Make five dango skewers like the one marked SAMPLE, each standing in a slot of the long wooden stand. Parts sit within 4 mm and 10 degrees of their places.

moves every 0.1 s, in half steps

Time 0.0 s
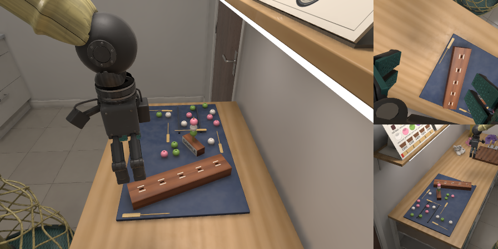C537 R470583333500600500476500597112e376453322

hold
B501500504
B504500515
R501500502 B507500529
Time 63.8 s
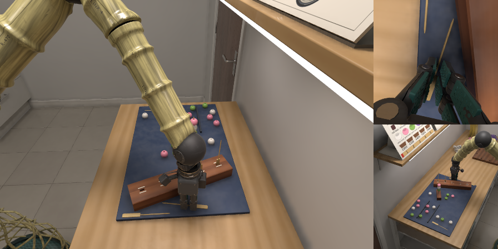C537 R501654355500600500511500599010e436506401

R498448501502502499500
R496438500504504500500e470474508
R496444500512508506500
R498458501521514512500
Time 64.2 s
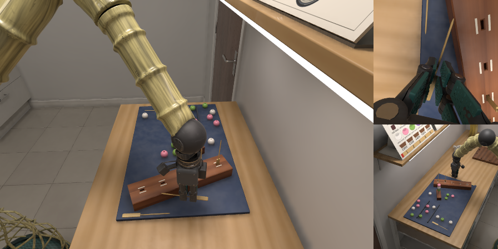C537 R501642355499600504514496599010e430501401

R500470500525518515500
R498472501528520516500
R497470504528520517500
R495470504527520518500
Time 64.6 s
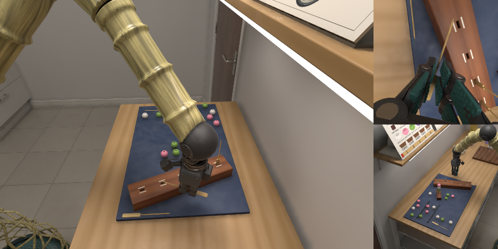C537 R501637355491597521528482594010e433497389

R495470503527520518500
R497472504526520521500
R499472503526520521500
R498472505526518521500e518506451
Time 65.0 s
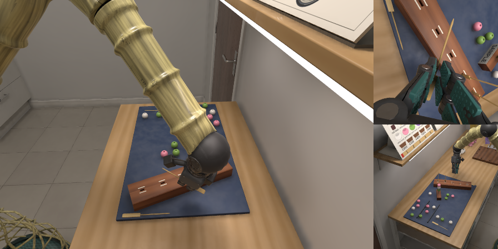C537 R501630356481588544547469583010e437496377

R495472507525516524500e522514467
R495470509525516524500e527524491
R495470509523516524500e525522488
R496472511524516526500e520514468
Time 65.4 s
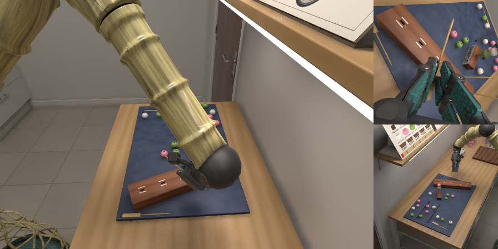C537 R500623358473575561562465570010e441500373

R494474512524514526500e518510455
R494474514524514526500e517510456
R492480520523514529500e518512460
R490486525523512529500e519516462
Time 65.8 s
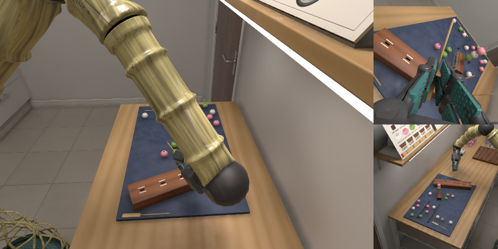C537 R499618361467557575576469557010e445502364

R488496526523510529500
R488504526523510529500
R492512524523508529500
R493516521521506530500
